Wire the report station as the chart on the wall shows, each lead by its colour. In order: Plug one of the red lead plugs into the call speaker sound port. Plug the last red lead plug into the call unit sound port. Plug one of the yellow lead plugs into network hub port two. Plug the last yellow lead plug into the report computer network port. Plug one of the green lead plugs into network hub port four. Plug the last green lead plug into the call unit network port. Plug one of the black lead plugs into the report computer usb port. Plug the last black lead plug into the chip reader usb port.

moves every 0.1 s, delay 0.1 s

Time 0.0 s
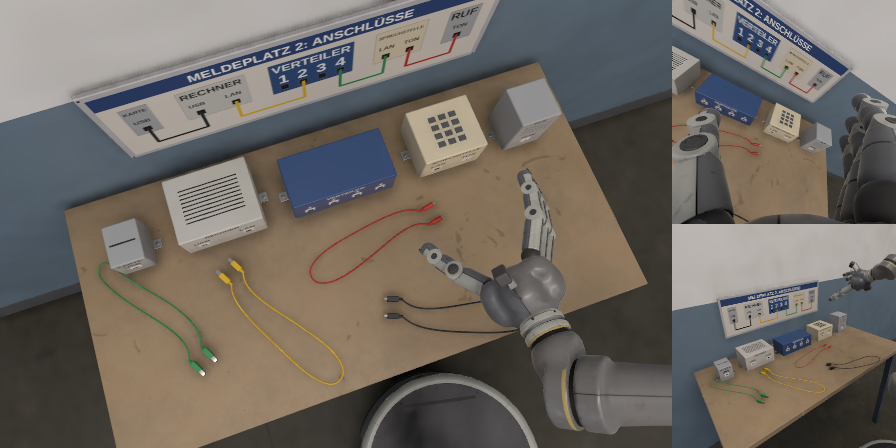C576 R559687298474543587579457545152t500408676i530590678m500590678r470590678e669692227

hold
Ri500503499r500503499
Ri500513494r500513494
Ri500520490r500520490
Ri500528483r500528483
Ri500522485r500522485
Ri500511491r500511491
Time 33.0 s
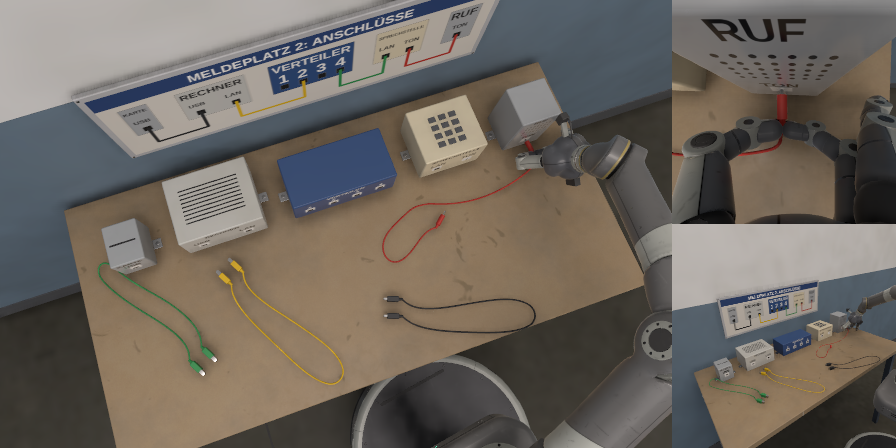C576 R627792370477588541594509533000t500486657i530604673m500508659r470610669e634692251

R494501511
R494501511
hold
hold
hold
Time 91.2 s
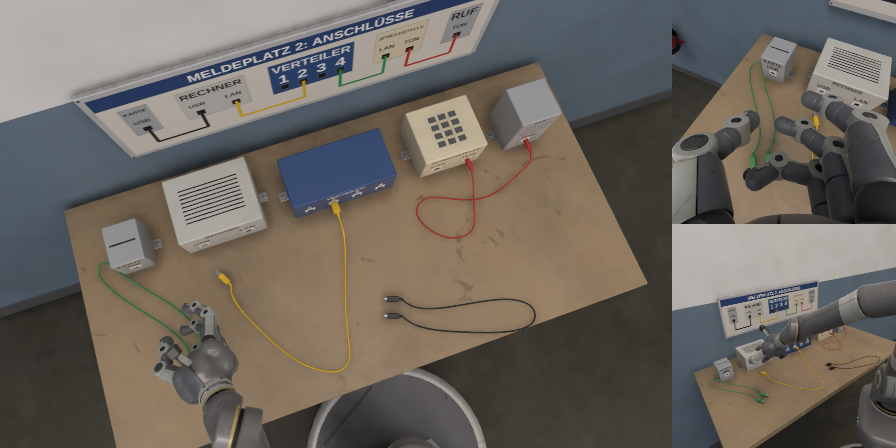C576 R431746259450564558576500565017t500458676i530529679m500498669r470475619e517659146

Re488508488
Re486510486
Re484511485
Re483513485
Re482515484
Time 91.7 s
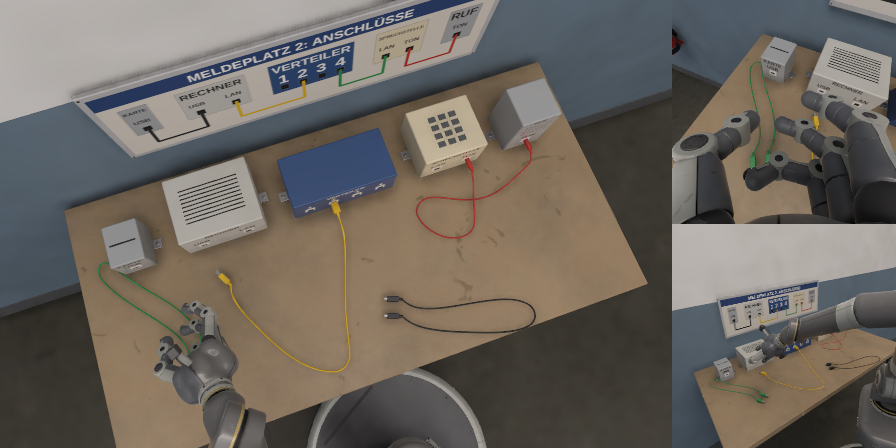C576 R431746259450564558576500565017t500458676i530529679m500498669r470475619e510663139

Re481517484
Re480519484
Re479520485
Re478521486
Re478523486
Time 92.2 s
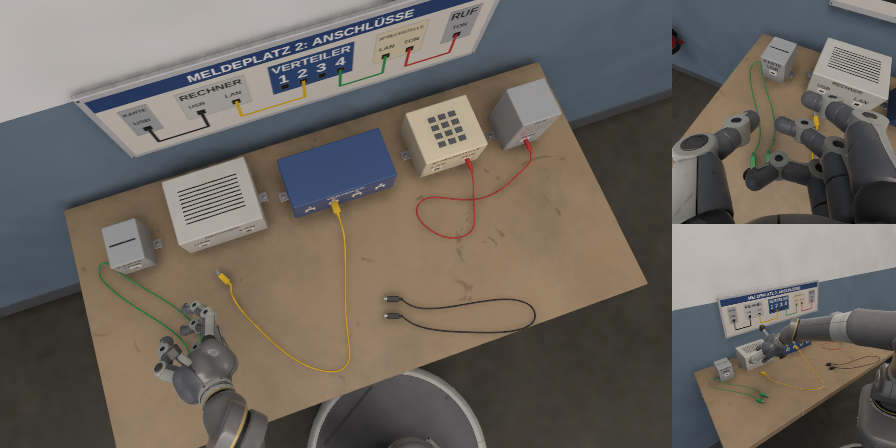C576 R431746259450564558576500565017t500458676i530529679m500498669r470475619e499673131

Re479524488
Re479525489
Re479526490
Re479526492
Re480527493
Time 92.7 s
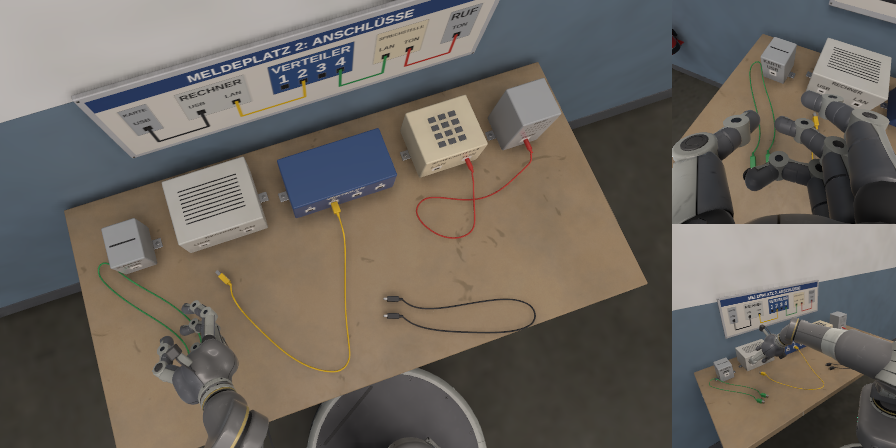C576 R431746259450564558576500565017t500458676i530529679m500498669r470475619e487687124

Re480528495
Re481528495
R502498498503498497500
R504497495507496494500
R506495493510495492500
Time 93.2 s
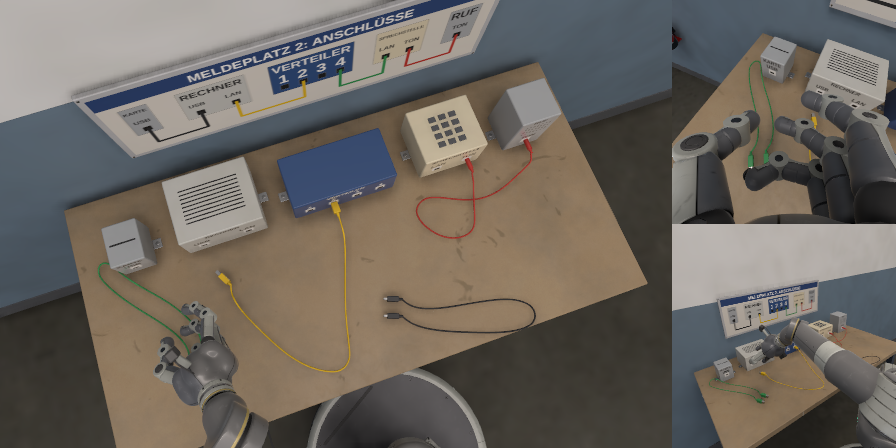C576 R431746259451564560574495567017t500458676i530529679m500498669r470475619e478700120

R507495492512495490500
R508494490513495489500
R508493489514496488500
R508493489514497487500
R507493490513498486500
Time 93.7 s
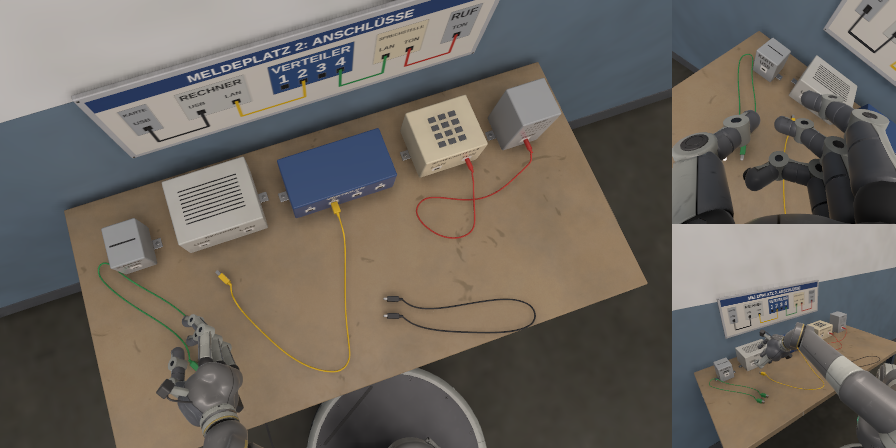C576 R436743254457557570564465568017t500458676i530529679m500498669r470475619e482709110

R508494491512499486500e504530482
R508495491511499485500e503530484
R508494491510500484500e502531486
R508494491509501484500e499535490
R508494490508502483500
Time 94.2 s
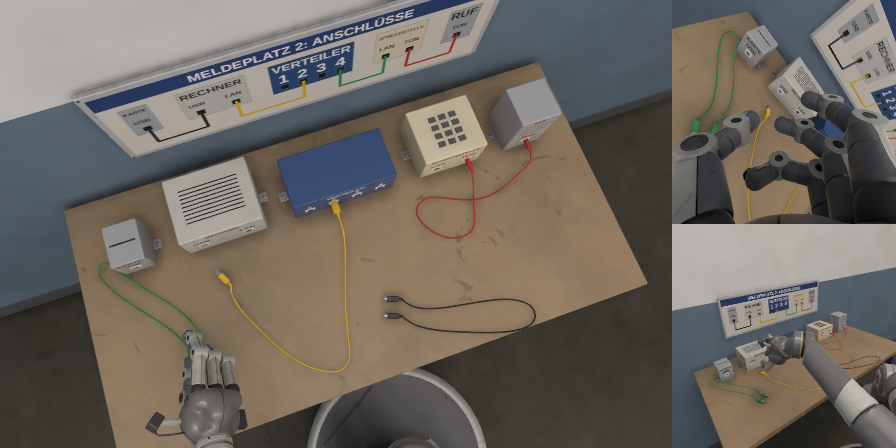C576 R441739249471551581548435558017t500458676i530529679m500498669r470475619e485724100

R508494491507503483500
R509496493504503482500
R509498494501503482500
R510498495499503482500
R510499497498501482500
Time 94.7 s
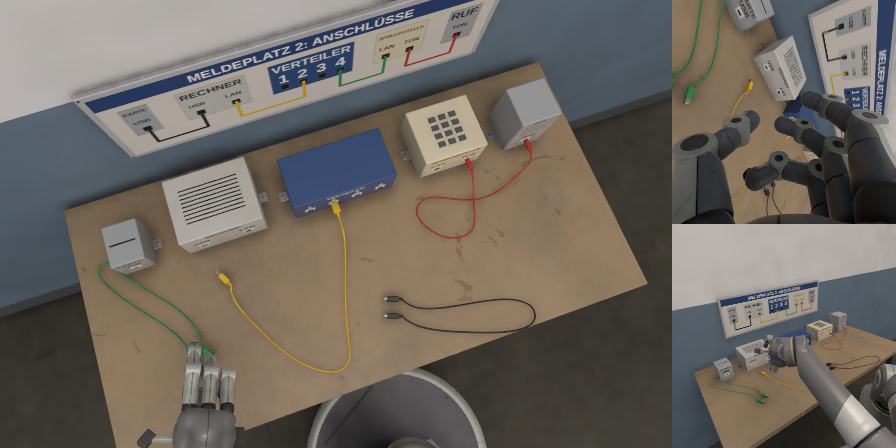C576 R446737244491550586525417550017t500458676i530529679m500498669r470475619e485736097

R509502501496498482500
R508505504495494483500
R507507506496491484500
R507507507496490485500
R506509508496489486500
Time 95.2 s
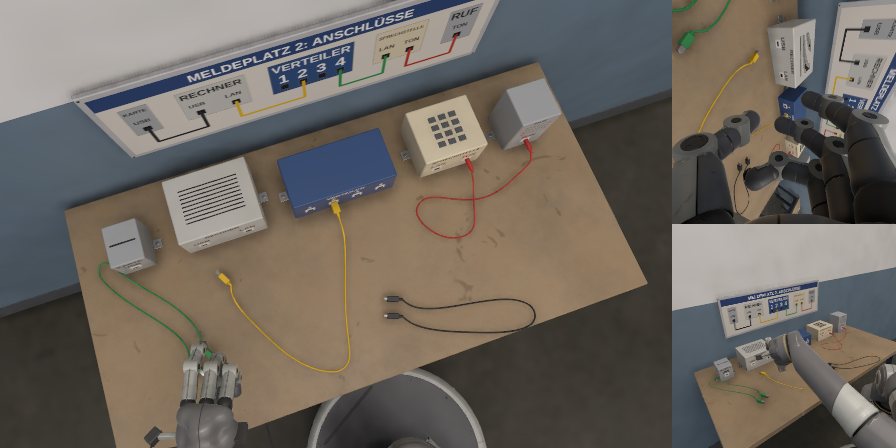C576 R451739245499556583493417556017t500458676i530529679m500498669r470475619e485726099

R505511511497487488500
R504512511498486489500
R503512511498485489500
R503511511499484489500e517456513
R503511512499484491500e519452517
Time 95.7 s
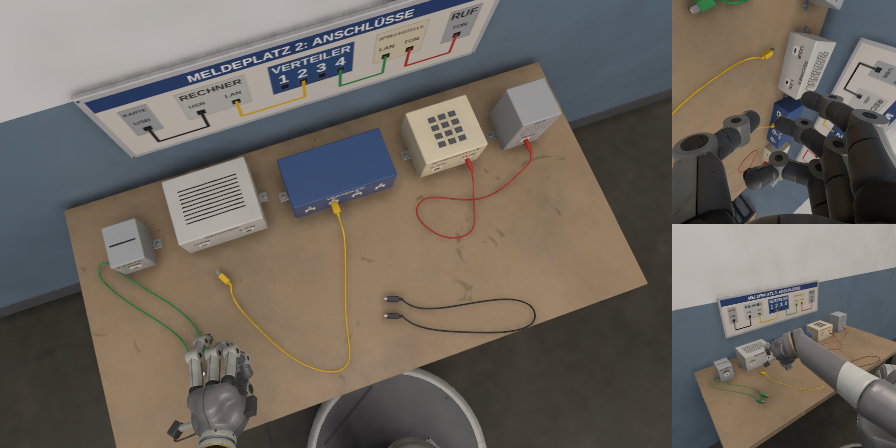C576 R453745251492561579459426553017t500458676i530529679m500498669r470475619e490708103

R502512512499484492500e521451522
R501513512500483492500
R501512512500483493500
R503511512500484493500
R502511512501484493500
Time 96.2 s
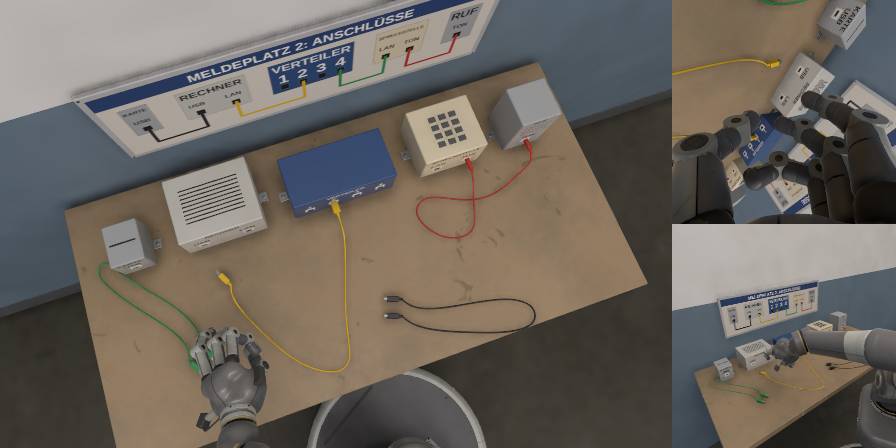C576 R453752258478564574434434536017t500458676i530529679m500498669r470475619e502681117

R501511511501484494500
R501511512501484493500
R501512514502484492500
R500514515503485491500
R500515516504486490500
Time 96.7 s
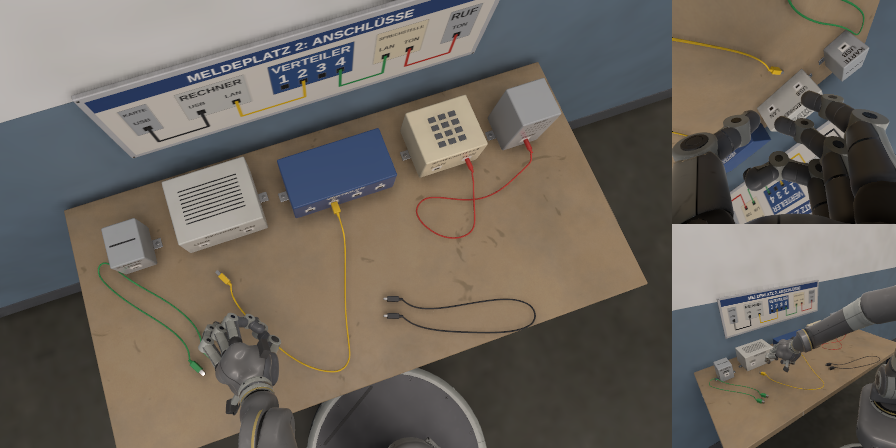C576 R453758265466566567417445511017t500458676i530529679m500498669r470475619e517659144

R499514515505487489500
R499514514506488488500
R499514514506489488500
R499514515507491487500
R500514514506494489500
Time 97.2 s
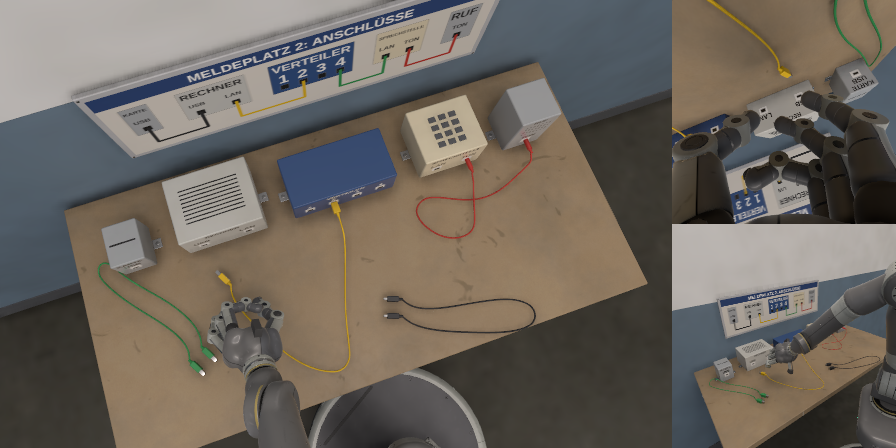C576 R453766273465566566407465486017t500458676i530529679m500498669r470475619e516656162

R499512511501499493500
R499509510496504499500
R499506507492509504500
R500503505490512507500
R500502504489513508500
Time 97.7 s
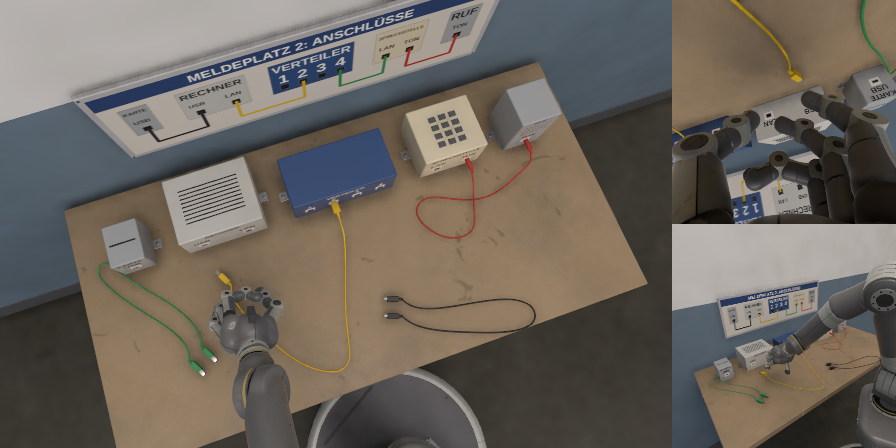C576 R452772279472571565405469493017t500458676i530529679m500498669r470475619e506659166

R500503504488513508500
R499503505488512508500
R499503505488512508500
R500503505488513508500
R500503505489513508500
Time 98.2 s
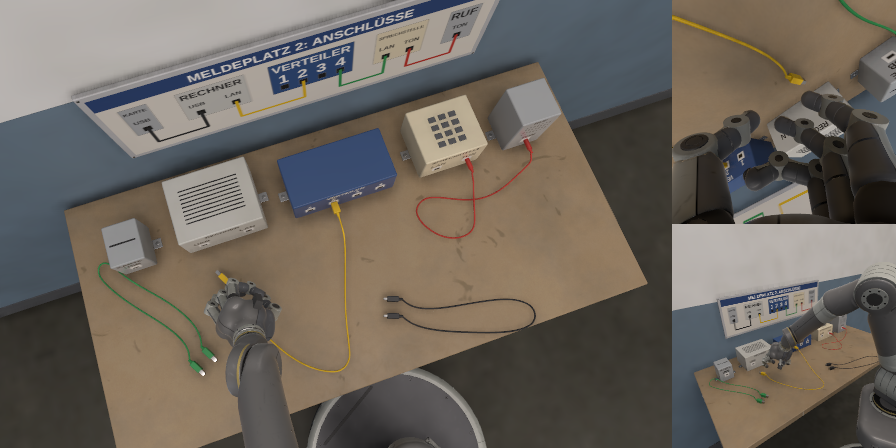C576 R452774281475580554413457524017t500458676i530529679m500498669r470475619e504660171

R500503505489512508500
R500503504489512508500
R500503505489513508500e493503510
R499503505488513508500e492504511
R500503505488512508500e493504512
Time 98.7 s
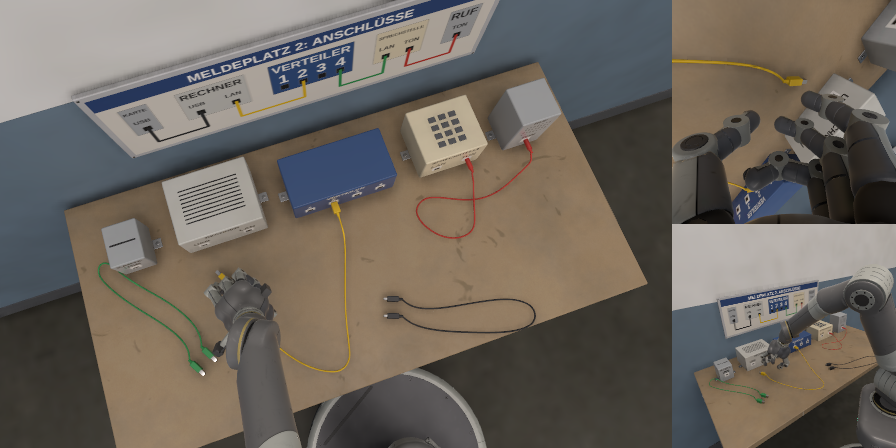C576 R452776283475587543429454553017t500458676i530529679m500498669r470475619e501661177

R501503505489512508500
R500504504489512508500
R500503504491510507500
R500501503495505504500
R500500500
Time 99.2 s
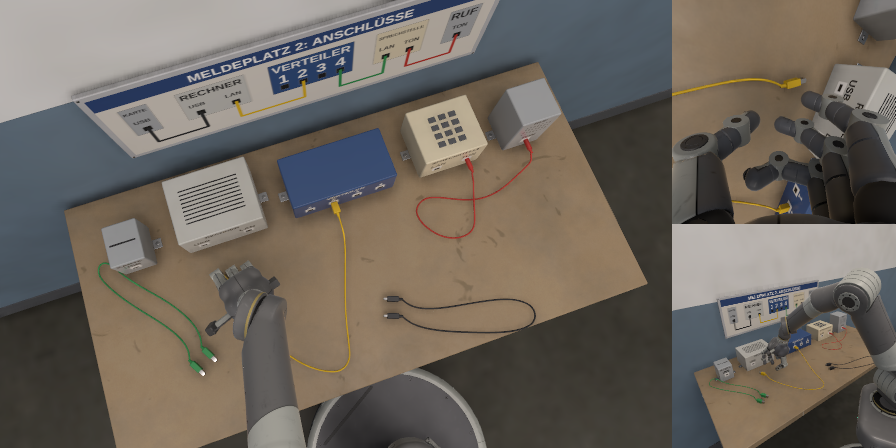C576 R452778286471590531449458575017t500458676i530529679m500498669r470475619e498663183

hold
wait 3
R501500500
hold
R501500500
hold
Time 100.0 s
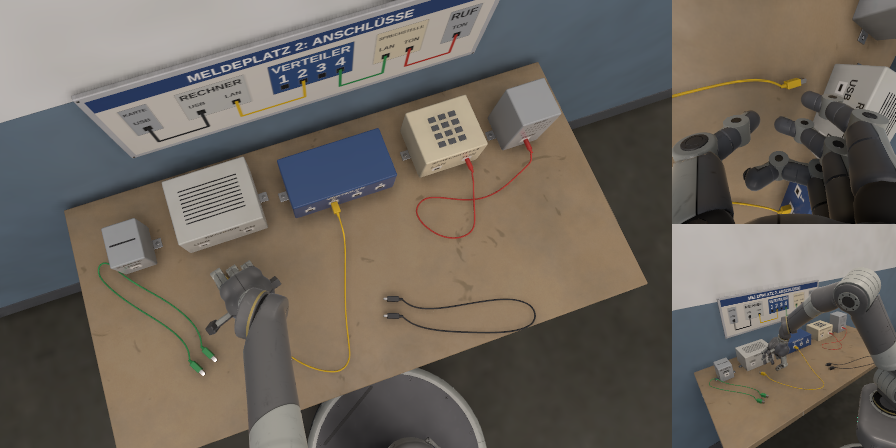C576 R452778285471590531449458575017t500458676i530529679m500498669r470475619e498663184

hold
R500502502495506503500
R500503505491511506500
R500504506489512508500
R500503505489512509500
R501504504488513508500
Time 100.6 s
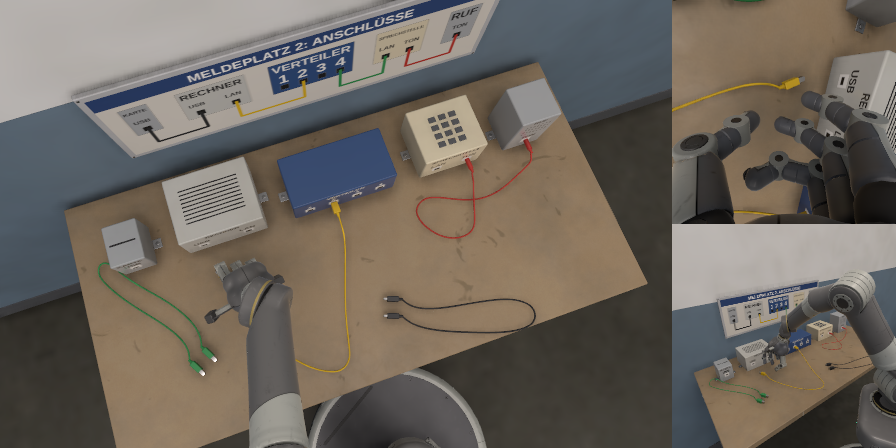C576 R452779287468591525462464585017t500458676i530529679m500498669r470475619e496665188

R500504505488513508500
R500504505489513509500
R501504505489512508500
R501503504489512508500
R500504504489513508500
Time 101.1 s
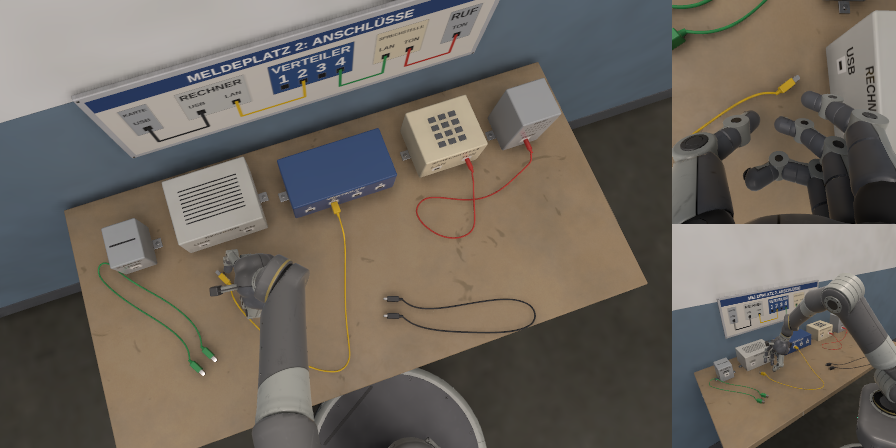C576 R452781289459590514489480597017t500458676i530529679m500498669r470475619e494668196

R501504504489513508500e495508514
R501504505489513509500
R500504505489512509500
R501504505489512508500
R501504504488513508500
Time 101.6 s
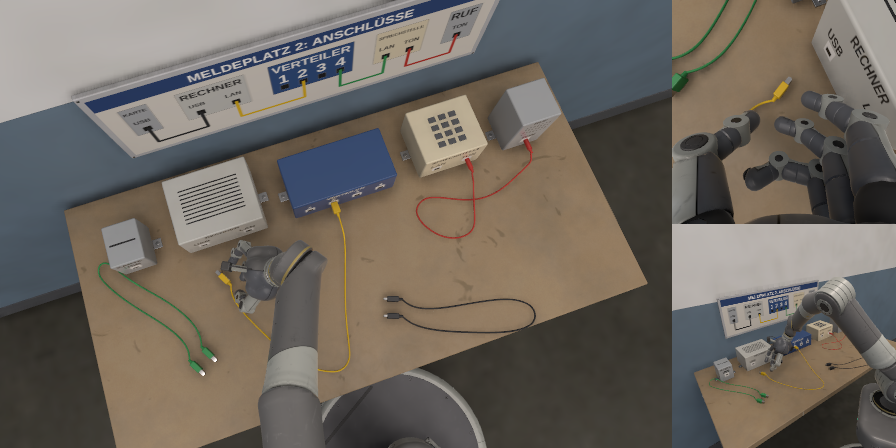C576 R451783291447585506515502599017t500458676i530529679m500498669r470475619e492671204

R501505504489513508500
R501505504489512508500
R500504503489512508500
R500503504491511507500
R500503503493508506500
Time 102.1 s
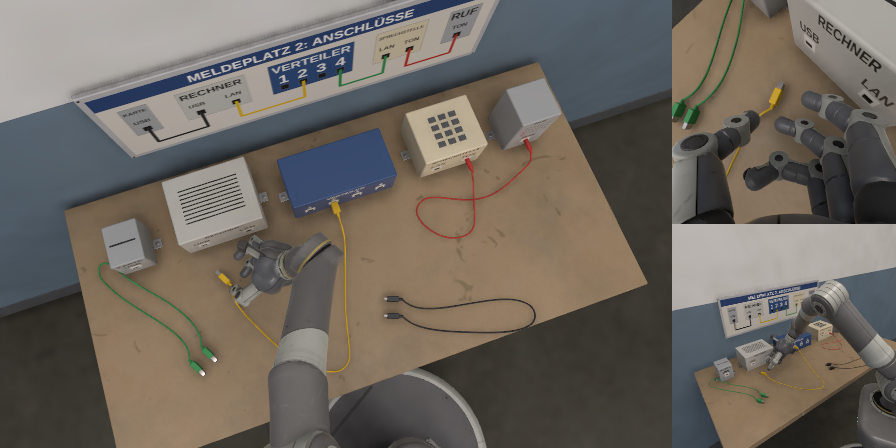C576 R451785293437577503536527589017t500458676i530529679m500498669r470475619e492675211

R501502501496504503500
hold
hold
R500500500500500500500
R499501501
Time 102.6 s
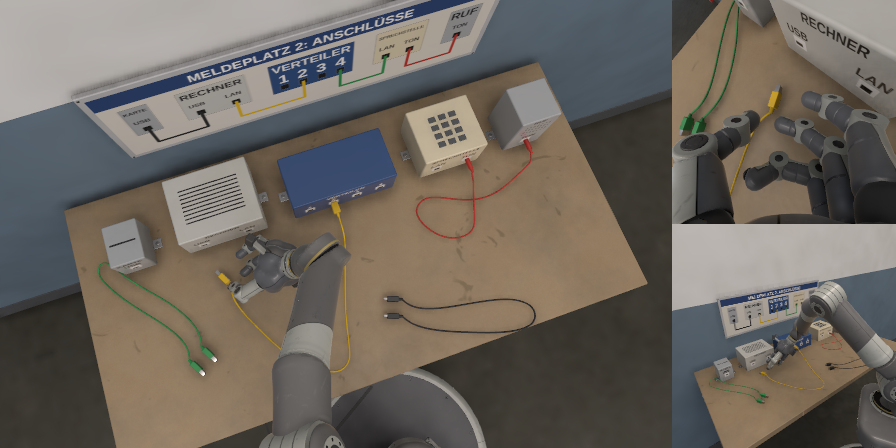C576 R451786294433574502541535584017t500458676i530529679m500498669r470475619e492676213

R491507501500501500500
R482514501500502500500
R476519501500503500500e482515500
R478520501500503500500e482515500
R486517500e488512502
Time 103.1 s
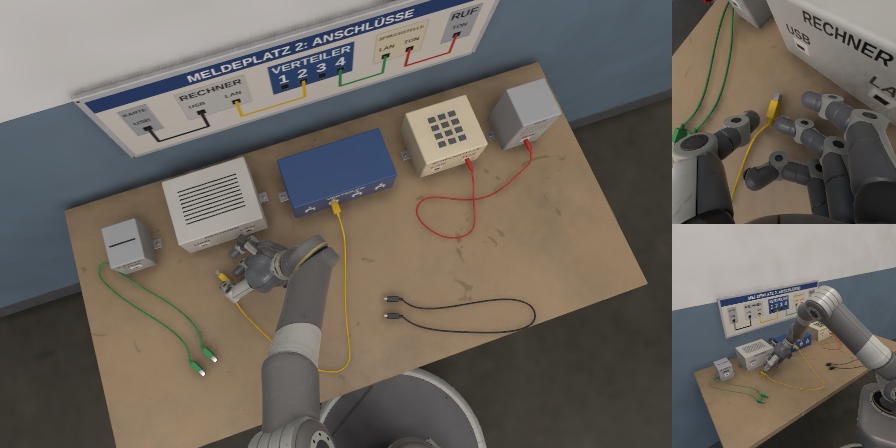C576 R445791295433574504543535583017t500458676i530529679m500498669r470475619e487680214

R494513500
R499507500
hold
Ri500502500
R500501499500500500500i500503500
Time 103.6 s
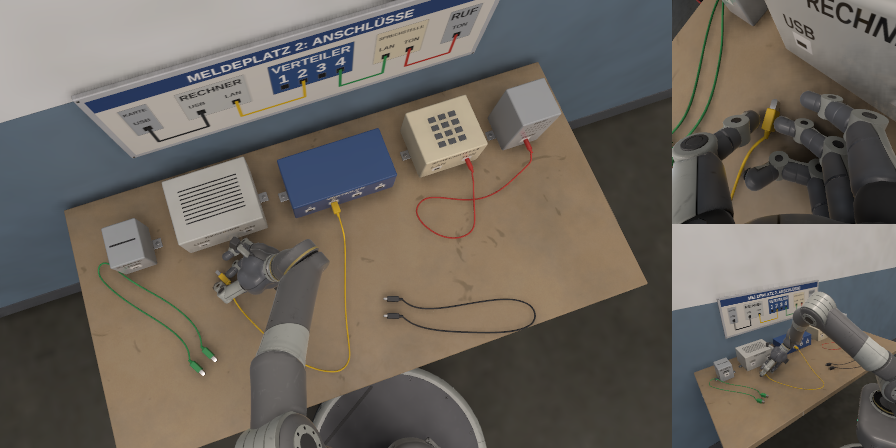C576 R441797295433574505545535582017t500458676i530527678m500498669r470475619e484684215

Ri500504500
Rt500511500i500505501m500500501
R501501500t500512503
Rt500512502i500504502
Rt500511502
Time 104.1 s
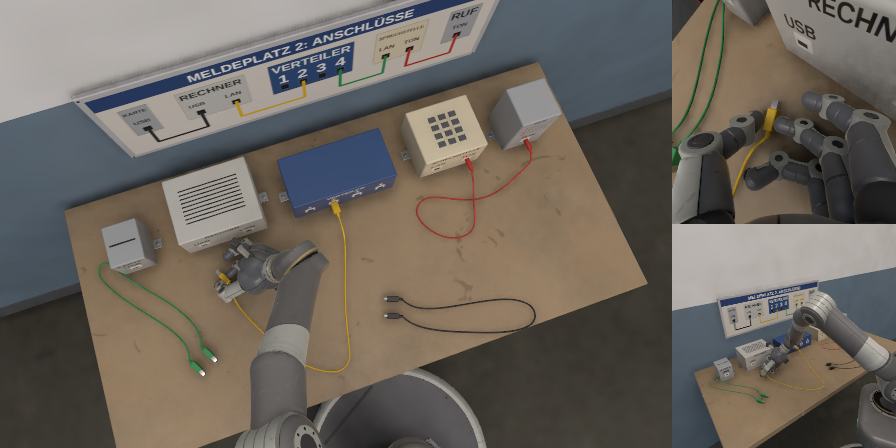C576 R441797295433574505545535582010t500465677i530529678m500498669r470475619e484684214

Rt500513501i500504502
Rt500514501i500503502m500499499
Rt500516499i500502501m500498498
hold
hold
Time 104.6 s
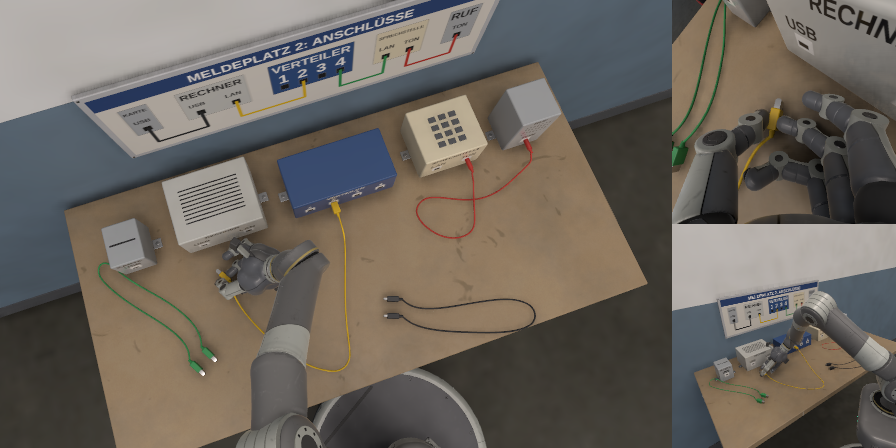C576 R441796295433574505544535582006t500472681i530530679m500502670r470475619e484684214

Ri500497498m500494497
R501504501i500496497m500490496
hold
Ri500500499
R501502501i500502501m500489495
R501494500m500488494
R501483498
R502475495
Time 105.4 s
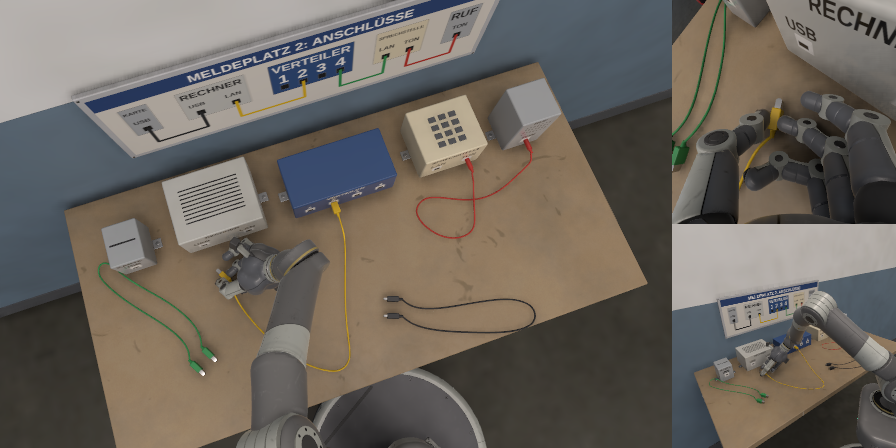C576 R441796295433574505545535582006t500473681i530528677m500502671r470475619e485683214

R503474493
R502484496
hold
R499500500
hold
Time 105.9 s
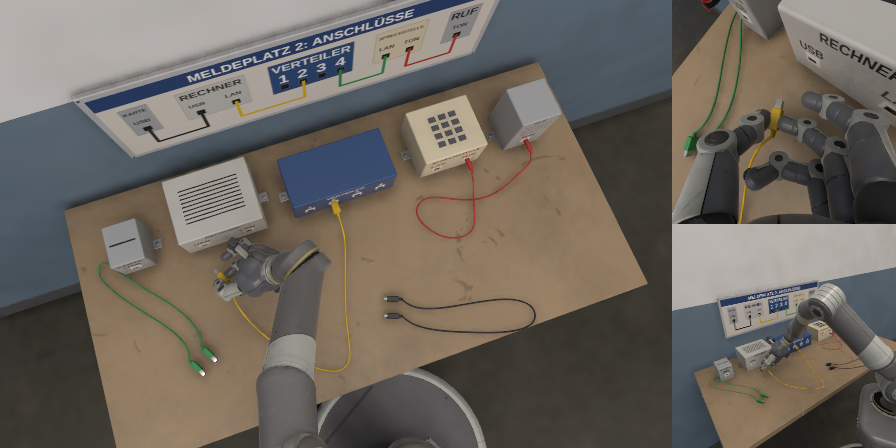C576 R442786293433574505545535582006t500473681i530529678m500502671r470475619e489677209

hold
hold
R501499500502501496500
R503498500505502492500
R504497499508503488500
R505497500509504486500e489496467
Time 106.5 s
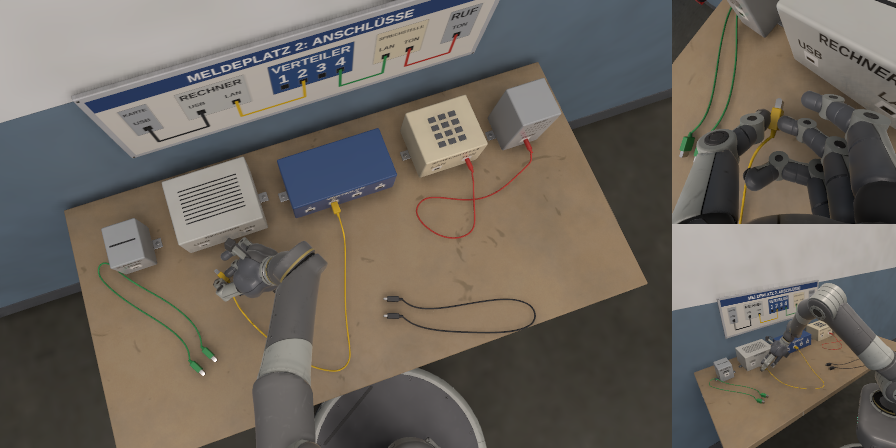C576 R442786293436576507547531583006t500473681i530529678m500502671r470475619e488676206

R504496500510504485500
R504496500510504485500
R505496500510505485500
R505497500510505484500
R504497500510504484500
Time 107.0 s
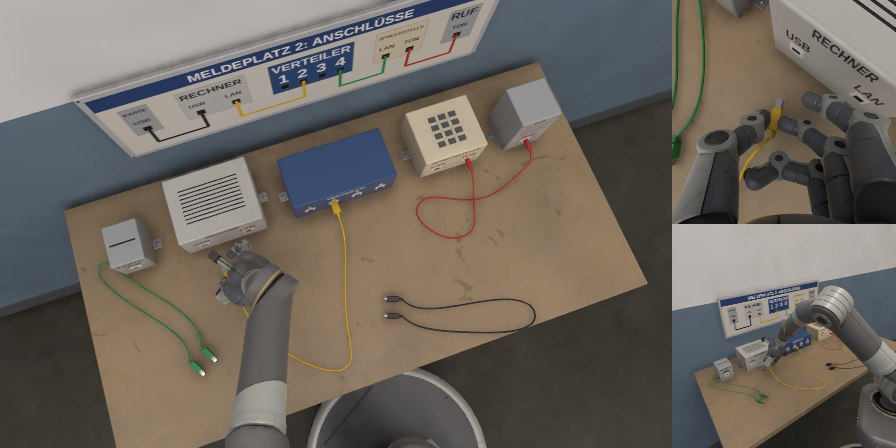C576 R445784293458587525557504582006t500473681i530529678m500502671r470475619e482675188

R504497501510504484500
R504497501510504484500
R503497500510504485500
R503498500509504487500
R504499501507503490500
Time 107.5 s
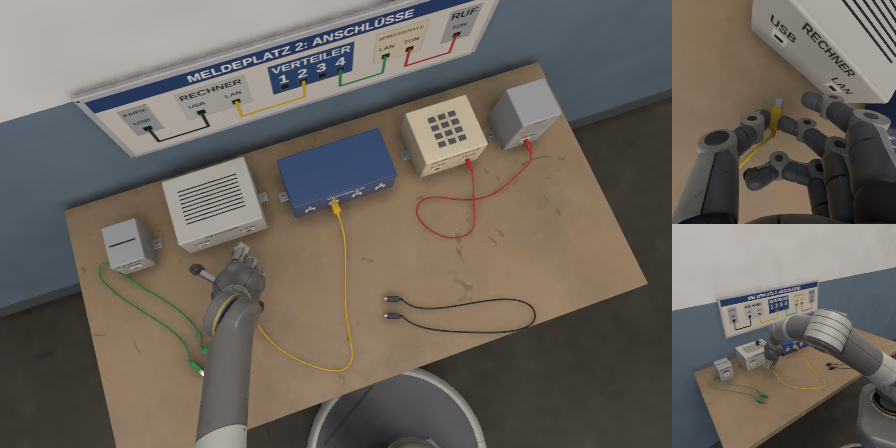C576 R449782294489588546559469574006t500473681i530529678m500502671r470475619e469686171

R502499501504502494500
hold
hold
hold
Ri500514502m500493495
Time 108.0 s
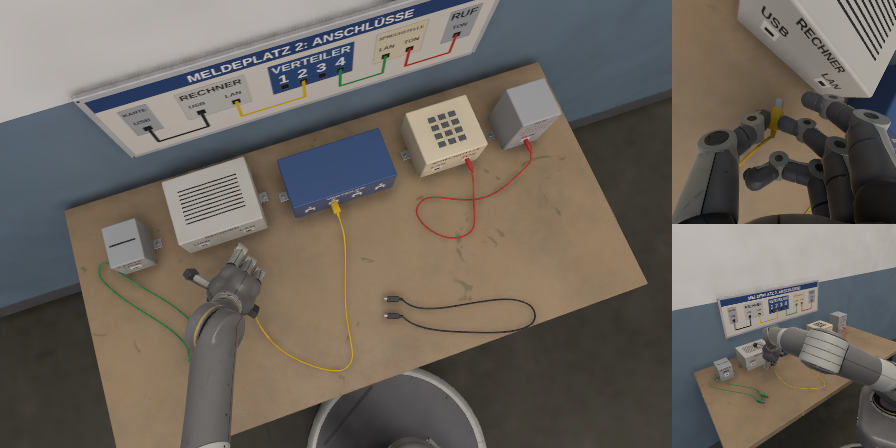C576 R450782294499586552558459570006t500473681i530529678m500502671r470475619e464693165

Ri500516502m500489493
Ri500516502m500487492
Ri500516501m500487492
Ri500516500
Ri500516500
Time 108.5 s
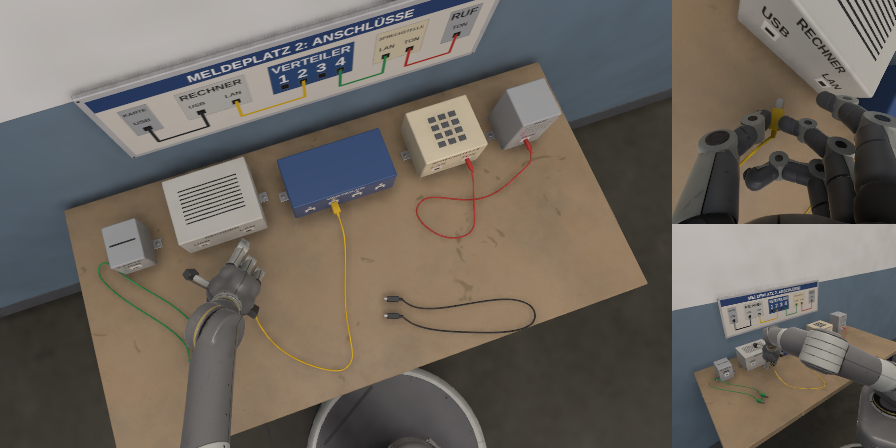C576 R450782294499586552558459570006t500474681i530550680m500503671r470475619e464694165

Ri500516499
Ri500516498
Ri500516497
hold
hold
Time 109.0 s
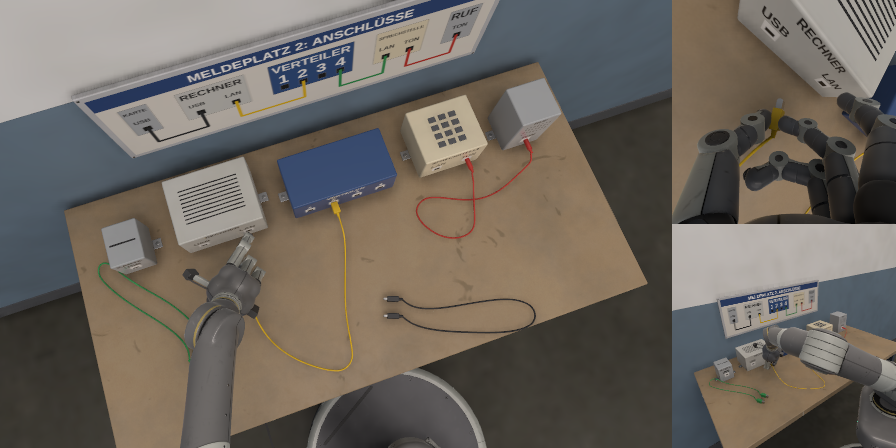C576 R450782294499586552558459570006t500474681i530574678m500503671r470475619e464694165

Ri500502501m500491497
Ri500505500m500489496
Ri500506500
Ri500507499m500487493
Ri500507499m500487492
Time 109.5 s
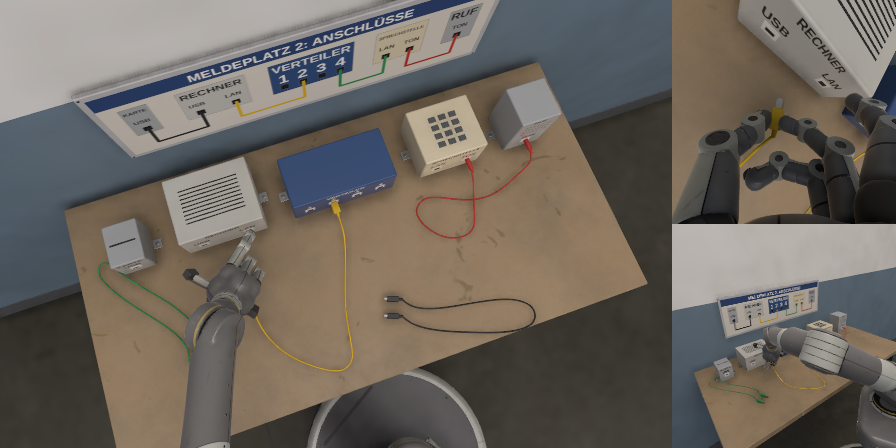C576 R450782294499586552558459570006t500474681i530583678m500503672r470475619e464693165

Ri500507499
Ri500506498m500487492
hold
hold
R502489497
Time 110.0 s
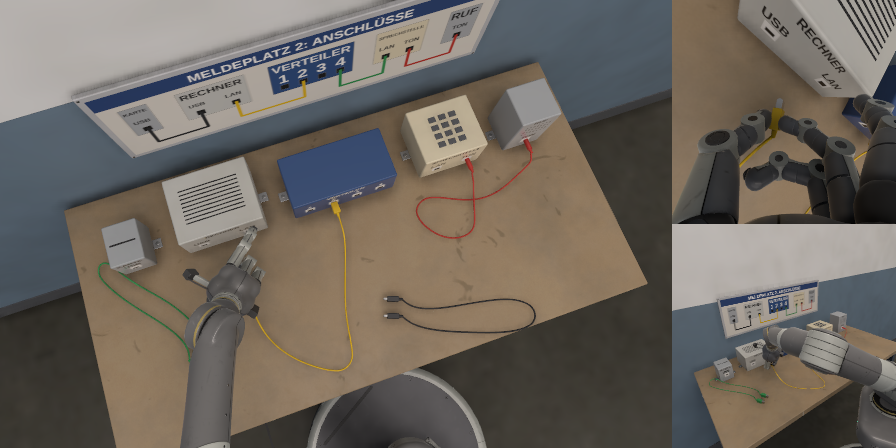C576 R450782294499586552558459570006t500474681i530591676m500503671r470475619e464693165

R503476493
R504464489e509489484
R504458488e511488482
R504454487e514486483
R505452487e515486484
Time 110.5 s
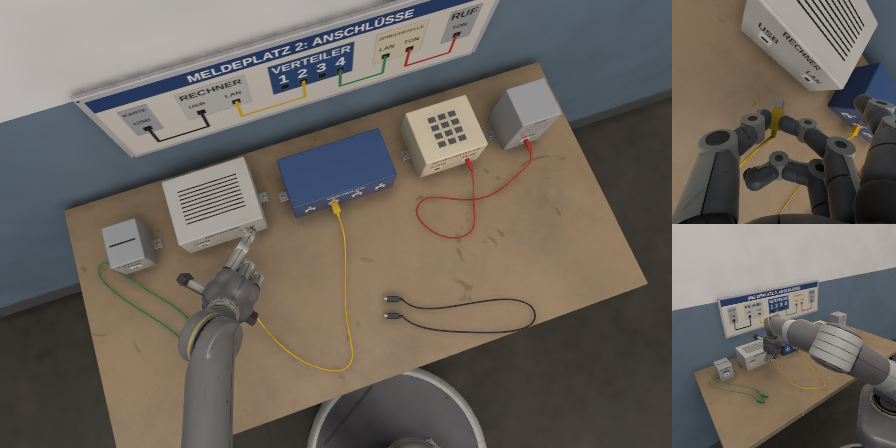C576 R451765289498585552558459570006t500474681i530592675m500503671r470475619e469688159

R505453487e515488486
R504455488e514489488
R504462490e511491491
R503471493
R502485497
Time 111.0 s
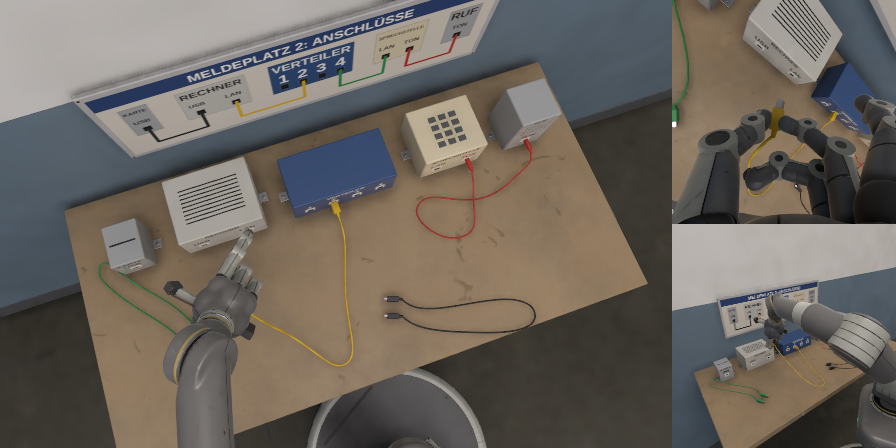C576 R454742282498585552558459570006t500474681i530592675m500503671r470475619e477681151

R500495499
hold
R500500500
hold
R501501501
R501502501
